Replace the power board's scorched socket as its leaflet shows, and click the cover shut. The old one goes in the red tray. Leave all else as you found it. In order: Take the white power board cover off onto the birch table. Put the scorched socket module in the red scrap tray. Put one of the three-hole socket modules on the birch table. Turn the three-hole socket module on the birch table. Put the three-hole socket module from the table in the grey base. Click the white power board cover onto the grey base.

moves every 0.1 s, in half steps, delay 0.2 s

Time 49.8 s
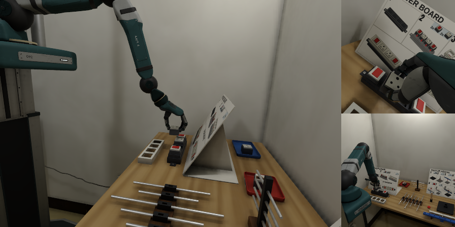C512 R504562459503597523599500488038t515521624i522574625m504574625e440431440

R507520473500504500500
hold
R500504496
hold
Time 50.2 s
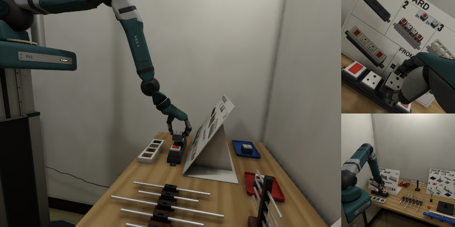C512 R507564448504597522598500481038t515521624i522574625m504574625e441433434

R500500498500500500500
R500502500
R500512500
R498522502
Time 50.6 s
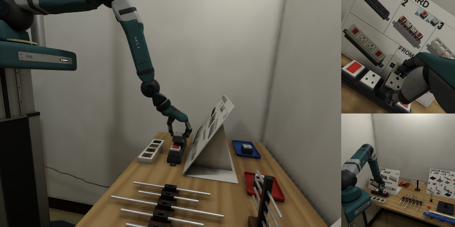C512 R508565447504597522598500481038t515521624i522574625m504574625e442434434

R498528502
R498528500
R500522500
R500516500
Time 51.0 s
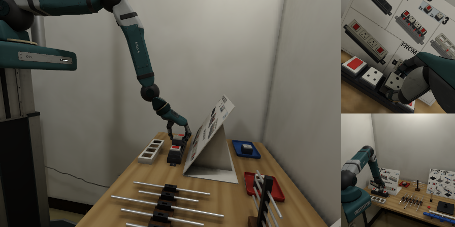C512 R507570447504597522598500481038t515521624i522574625m504574625e442437434

R500510500
R500510500
R500510500
R500512500t503528492
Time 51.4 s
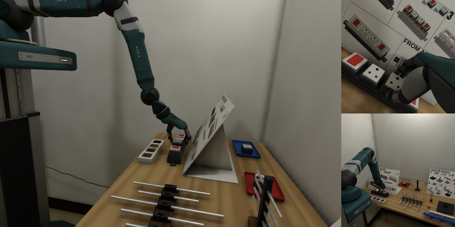C512 R507573447504597522598500481038t515521624i522574625m504574625e443441434

R500512500
R500512498
hold
R498502500
